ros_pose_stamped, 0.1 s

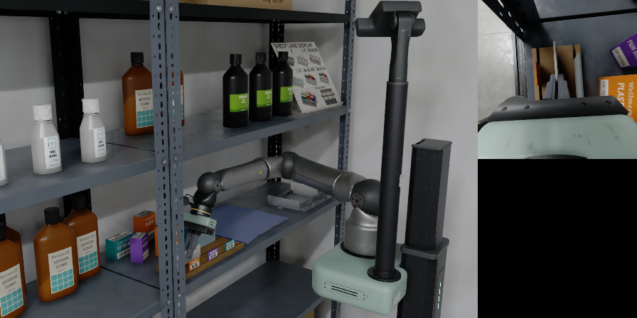R 480 333 900, 0 50 -87, 100 0 0, 3. Base. Camera -512 1464 1554, 56 -79 -23, -82 -58 0
pose: {position: {x: 0.4796, y: 0.3335, z: 0.9000}, orientation: {x: -0.682, y: -0.684, z: -0.182, w: 0.184}}
gripper: {position: 0.0032}
base: {forward: 0.0000, left: 0.0000, turn_left: 0.000}

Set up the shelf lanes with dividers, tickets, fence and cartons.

pose: {position: {x: 0.4795, y: 0.3335, z: 0.9020}, orientation: {x: -0.682, y: -0.684, z: -0.182, w: 0.184}}
gripper: {position: 0.0001}
